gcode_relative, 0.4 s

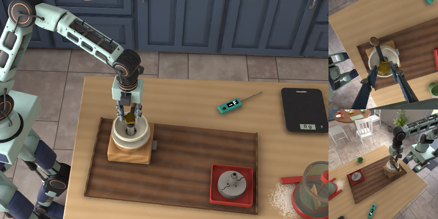R 486 104 1116, 0 0 -100, 100 9 0, 42. Camera 828 -855 2551, -13 57 -81, 97 25 2

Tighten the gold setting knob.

G91 G1 X0.3 Y1.0 Z-0.1 A0.2 B-0.3 C-47.2 S33.4
